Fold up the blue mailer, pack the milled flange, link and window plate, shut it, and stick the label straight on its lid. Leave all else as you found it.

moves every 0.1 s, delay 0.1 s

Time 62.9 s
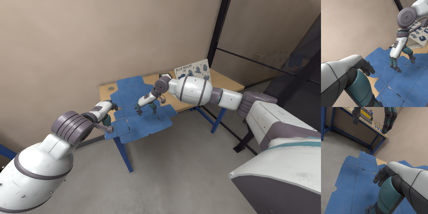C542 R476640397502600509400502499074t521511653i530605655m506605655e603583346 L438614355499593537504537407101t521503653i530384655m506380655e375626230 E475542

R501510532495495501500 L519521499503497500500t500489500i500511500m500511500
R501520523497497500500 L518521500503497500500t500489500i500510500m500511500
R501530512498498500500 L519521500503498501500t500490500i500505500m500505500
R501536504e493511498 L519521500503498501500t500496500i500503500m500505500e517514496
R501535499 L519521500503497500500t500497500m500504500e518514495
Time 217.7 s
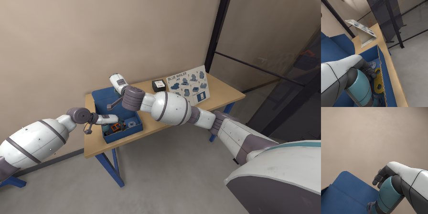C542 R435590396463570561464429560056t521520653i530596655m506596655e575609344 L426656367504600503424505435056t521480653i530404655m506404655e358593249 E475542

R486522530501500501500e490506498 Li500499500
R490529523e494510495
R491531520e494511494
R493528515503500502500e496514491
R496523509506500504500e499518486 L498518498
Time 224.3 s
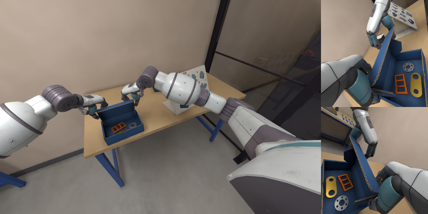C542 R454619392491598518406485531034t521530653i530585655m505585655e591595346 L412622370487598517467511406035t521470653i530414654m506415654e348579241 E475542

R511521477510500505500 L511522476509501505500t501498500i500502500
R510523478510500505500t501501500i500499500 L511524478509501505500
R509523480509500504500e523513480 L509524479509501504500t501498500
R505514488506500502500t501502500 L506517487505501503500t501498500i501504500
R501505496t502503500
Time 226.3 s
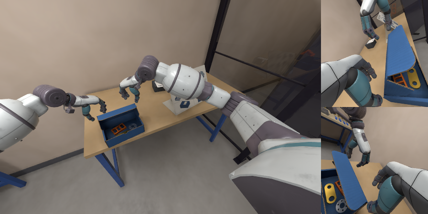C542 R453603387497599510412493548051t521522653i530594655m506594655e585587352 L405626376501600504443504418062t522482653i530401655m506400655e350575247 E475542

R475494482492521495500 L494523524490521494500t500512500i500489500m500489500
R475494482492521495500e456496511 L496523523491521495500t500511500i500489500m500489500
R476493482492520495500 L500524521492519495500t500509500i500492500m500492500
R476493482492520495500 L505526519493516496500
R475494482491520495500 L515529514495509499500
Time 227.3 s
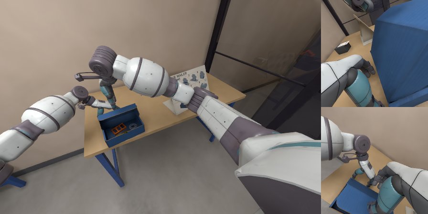C542 R434598372508598485452518586051t521522653i530594655m506594655e549585358 L415652388509598484416499445093t521499653i530386655m506386655e373586276 E475542

hold
R499501500
hold
hold
R501499499
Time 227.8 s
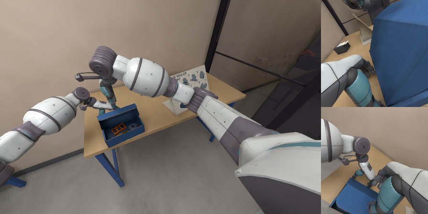C542 R434598372508598485452518586051t521522653i530594655m506594655e549586358 L415652388509598484416499445093t521499653i530386655m506386655e373587276 E475542

R501499498 L500500501
R501499498
hold
hold
R501513497500499500500t500499500i500501500m500501500
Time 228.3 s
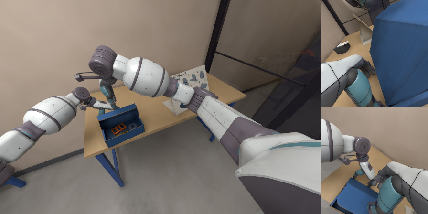C542 R434597371508598485452518586051t521522653i530594655m506594655e549586358 L415652388509598484416499445093t521499653i530386655m506386655e373587276 E475542

R502526495500498500500
R504534493t500495500i500505500m500505500
R505531492499500500500t500498500i500501500m500501500e511514494
R505530491
R505527491502500501500
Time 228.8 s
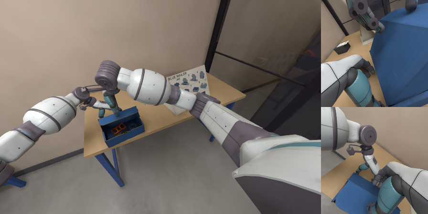C542 R436611368509598484451518585058t521519653i530597655m505597655e552592355 L415652388509598484416499445093t521499653i530386655m506386655e373587276 E475542

R504520493508500504500
R502511497513500508500t501503501i500498500m500498500
R501507499516500509500t501506500i500495500m500494500
R500507501517500509500i500495500
R499507502517500510500i500495500m500495500
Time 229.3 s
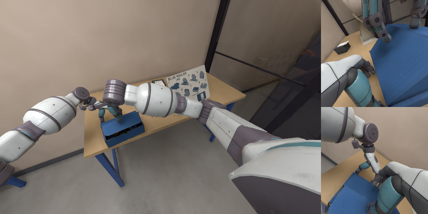C542 R437618367498600503450497587053t521519654i530593655m506592655e561598352 L415652389509598484416499445093t521499653i530386655m506386655e373587276 E475542

R498507502515500509500t500506500e518510492
R499505502510500506500e512505495
Rt500506500
Rt500503500i500499500 Li500499500
Rt501507499i500495499m500497499
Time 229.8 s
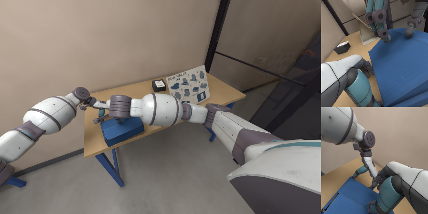C542 R436620368488597520452476584046t521523654i530589655m506589655e567602349 L415652389509598484416499445093t521499653i530386655m506386655e373587276 E475542

R499501503500500500500
R493495513495499497500t501505500i500501500m500501500
R485487526489498493500t501505500
R480482533486499492500
R479482534487500493500t500509499i500503500m500503500
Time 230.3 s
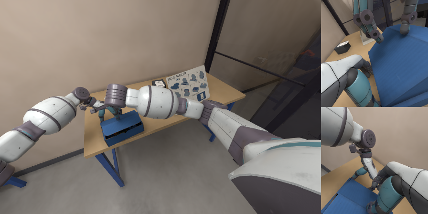C542 R431615375496600506449492586051t521517654i530588654m506589654e559596353 L414652389509598484417499445093t521499653i528385655m506386655e373586276 E475542

R481483532490500494500t501509498i500506500m500506500e469478512 Li502500500
R484484527492500495500t501508498i500509500m500509500e473479510
R497483507493500496500t502506498i500510500m500509500e486485507 Li503500500
R511480483495500497500
R519475468496500498500t501498500 Li502500500
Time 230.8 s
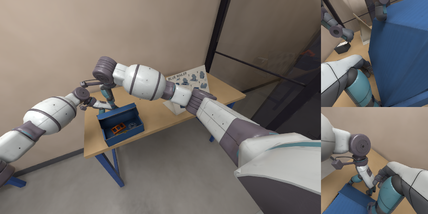C542 R428607381506599490449512585057t521521652i530599655m505599655e548587357 L415653388509598484417499445094t521499653i530385654m506386655e374586275 E475542

R521473464495499497500t500495501 Li501501500
R515482475t500495501
hold
R500500500
Rt500499500 L499501501
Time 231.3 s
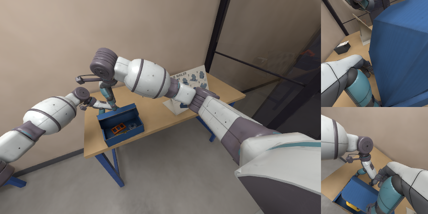C542 R435599369509599486449517584064t522516653i530600654m505600654e550586358 L415652389509598484417499445093t521499653i531385654m506386655e373587276 E475542

hold
Li499500500
R501499499
R501499500
hold
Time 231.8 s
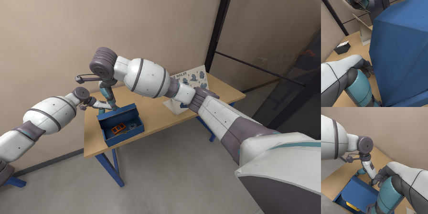C542 R435598369509598485449517584064t522516653i530600654m505600654e550585358 L415652389509598484416499445093t521499653i530385654m506386655e373586276 E475542

hold
R500500500
hold
R500506501500501500500
R499518504500502500500
R500528502500502500500t500499500i500501500m500502500
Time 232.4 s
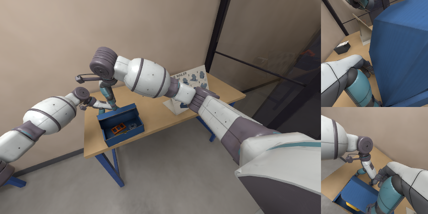C542 R435599370509598485449517585064t522516653i530600654m505600654e550586358 L415652389509598484416499445093t521499653i530385654m506386655e373586276 E475542

R504530494502501502500e514515494
R508527485505500503500t500497500i500503500m500503500
R511527481506500503500t500497500
R511527481505500503500t500501500i500499500m500499500
R509529483504500502500
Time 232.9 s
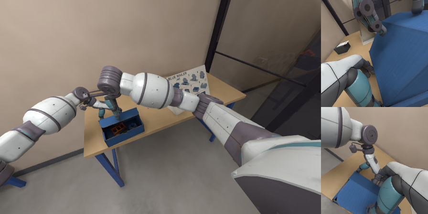C542 R437613366505599490451511586069t521513653i530603654m505603654e557594354 L415652388509598484416499445093t521499653i530385654m506386655e373586276 E475542

R506525489505500503500
R503517494509500505500t500502500
R502510497512500507500t500504500i500497500m500497500
R502507498513500507500t500505500i500495500m500495500e516507493
R501506499512500507500t500505500i500496500e514506494
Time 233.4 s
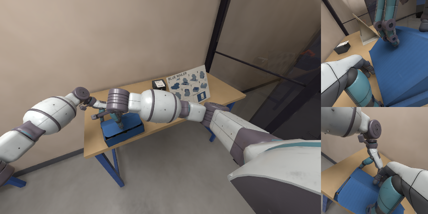C542 R440624361498600504450495587066t521514653i530600654m505601655e566601349 L415652388509598484416499445093t521499653i530385654m506386655e373586276 E475542

R499505501511500507500t500508500i500496500m500498500e512507494
R499506502511500506500t501517498i500491499m500496499e511508493
R498504503511500506500t502529495i500483497m501492498e509507493
R498503503510500506500t503537491i500478495m501487497
R499504504508500505500t502524495i500485497m500492499
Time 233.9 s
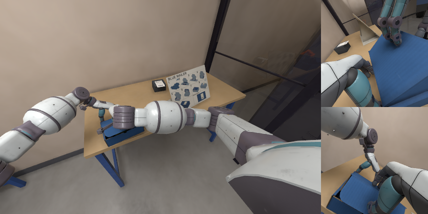C542 R439626362485595526452470583037t522531651i530586653m506591653e573606346 L415652389509598484416499445093t521499653i530385654m506386655e373586276 E475542

R499503504507500504500t501515497i499488498m500493500
R498503505506500503500t500507499i499492499m500496500
R498503506506501503500t500504500i500494500
R498502506507501503500t500500501i500499501m500500501
R498502506506500503500t500496501i500503501m500502501
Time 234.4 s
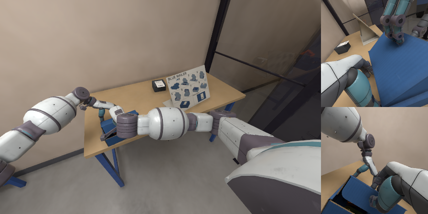C542 R438626363479591536455458579021t522539651i529578653m506582652e575608344 L415652389509598484417499445093t521499653i529385654m506386655e373587276 E475542

Rt499496501i500505501m500503502
Rt500495501i500506501 Lt502500500i502500501
Rt500492501i500508501m500505501
Rt500493501
Rt499495501 Lt502499500i502501500
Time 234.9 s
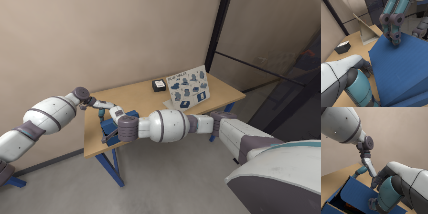C542 R438626364476588540456453577035t522529653i530585654m506586654e576609343 L415652389509598484417499445093t521499653i529385655m506386655e373586276 E475542

hold
R500500500 L500500500500500500500
Rt500503500
Rt500504500
Rt500505500 Lt502500501
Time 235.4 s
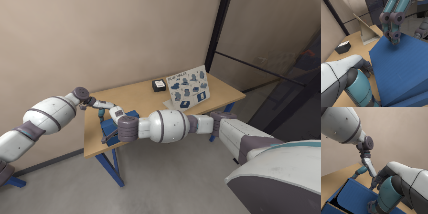C542 R438626364476588540456453577046t521523654i530589655m506589654e576609343 L414652389509598484417499444093t521498653i530385655m506386655e373587276 E475542

Rt500506499
Rt500506499
Rt500507499
Lt500499500i500501500m500501500
Lt500495500i499504500m500502500
Rt501505499 Lt500490501i499507501m500504500
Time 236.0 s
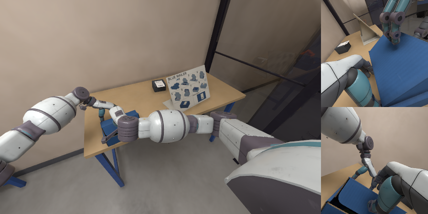C542 R438626364476589540456453577042t521526653i530589655m506589654e576609343 L414652389509598484417499445093t522499654i530385655m506386655e373586276 E475542

R499502503 Lt500490501
R499503505 Lt501495500i501503500m500501500
R499504506 Lt501501500i501500500m500499500
Rt500503500 Lt501504499i501498499m500498500
R499502503501500500500 Lt500505500m500498500
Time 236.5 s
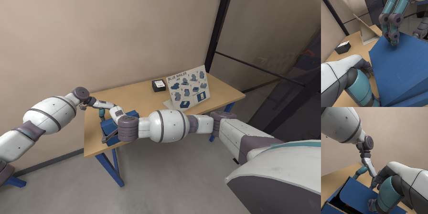C542 R438626364476588540456453577040t522528653i530589655m506589654e576609343 L415652389509598484417499445080t521490654i529390655m506389655e373586276 E475542

Lt500505500i501498500m500498500
R499502503 Lt501504500i501498500
R500504503501500501500t500500501i500498500m500499500 Lt501503499i501498500
R503512500506500504500t500503500 Lm500499500
R506520497511500506500t500506499i500496499m500498499
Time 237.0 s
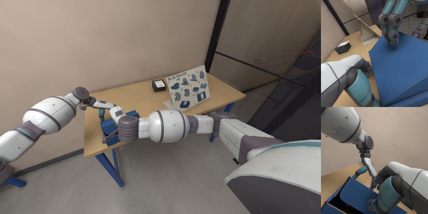C542 R438626364476588541456453576040t522528653i530588655m506588654e576609343 L414652389509598484417499445088t521495654i529388655m506386655e373586276 E475542

R508523494t500503500i500500499m500501500e513512487 Lt501502500i500498500
R509518494500501499500t500496500i500506500m500506500
R507510497492501495500t499492500i500508500m500508500
R504504498487500492500t499492500i500507501m500507500
R503500497484500491500t499495500i500505500
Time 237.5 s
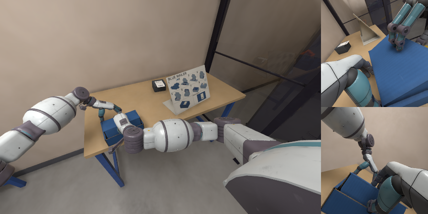C542 R442635361474586545457448574048t522525653i530593654m506593654e581613338 L415652389509598484417499445091t521498653i529387655m506386655e373586276 E475542

R503501496483500491500m499502500e489488512
R503504495484500491500i500501500e489490511
R503508495485500491500m499498500e490493508
R503514494485500491500i500499500m500496500e491497504
R503517495486500492500i500498500m500495500e492499502
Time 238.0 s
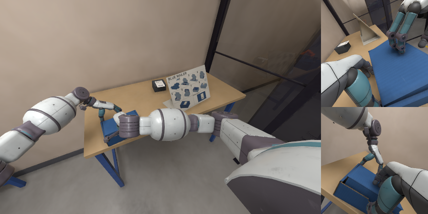C542 R444638357491598516451481585059t521519653i530598655m505600655e576608343 L415652389509598484417499445092t521498653i529386655m506386655e373586276 E475542

R502513496491500495500e495500501
Rm501497500
hold
Rm501497500
Ri500498500 L499498501
Ri500497500 L492486504
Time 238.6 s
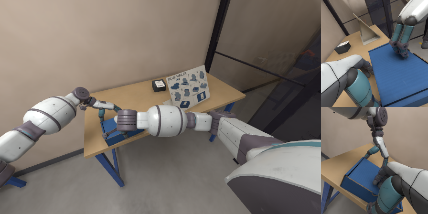C542 R445641356496600507450492586057t521519653i530598655m506596654e574608344 L415652389509598484417499445092t521498653i529386655m506386655e373587276 E475542

L484473508
L480463507501499500500t500501500i501499500
Ri500496500 L481462503
L485468501500499500500e491483498
L492484500
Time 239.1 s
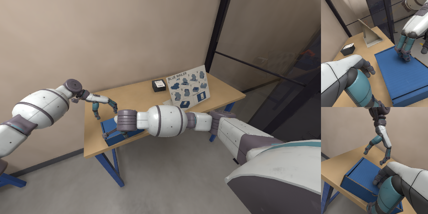C542 R445641356496600507450492586057t521519653i530598655m506595654e574608344 L407638391509598485417499444093t521499653i530386655m506386655e371580277 E475542

hold
Ri501495500m499500500 L500502501500500500500
hold
Ri501494500
R500500500500500500500m500501500
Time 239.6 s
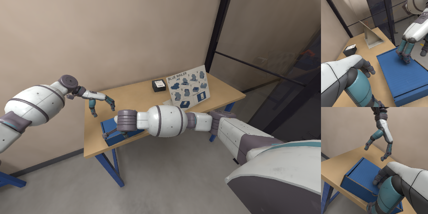C542 R445641356496600507450492586056t521519653i530597655m505595654e574608344 L405634391510598485417500444093t521499653i530385655m506386655e369578276 E475542

Ri500494499
hold
Rm500501500
Ri500502500
Ri500504501
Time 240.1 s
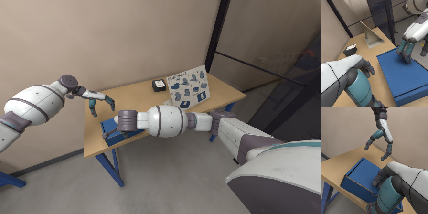C542 R445641356496600507450492586054t521519653i530592654m505596654e575608344 L405634391509598485417500444093t521499653i530385655m506386655e369578276 E475542

Ri500504501
hold
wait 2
R498501500 L497497497500499500500
R490503500 L484479486503492497500t500496500i500503500m500504500
R481505499499500499500 L471460473506485495500t500493500i500507500m500507500
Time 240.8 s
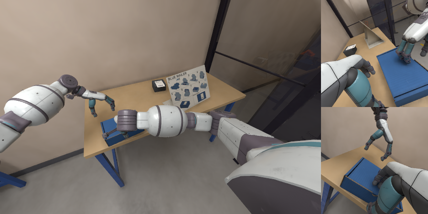C542 R444641356495600507450492586056t521520653i530595655m505596654e573609344 L404633390510598486418500442093t521499653i530385655m506386655e365577272 E475542

R475505497i500502500 L465458464507481494500t500490500i500510500m500510500
R472506497i500503500 L470468462507481493500t500489500i500510500m500511500e461496433
R473506500i501504500 L474475464507482493500t500489500i500510500m500511500e466496434
R477502502t500499500i501506501m501502501 L476474467507482493500t500490500i500511500m500511500e472494435
R487485502499499499500i501507501m501503501 L476474467507482493500t500491500i500511500m500511500e477493436
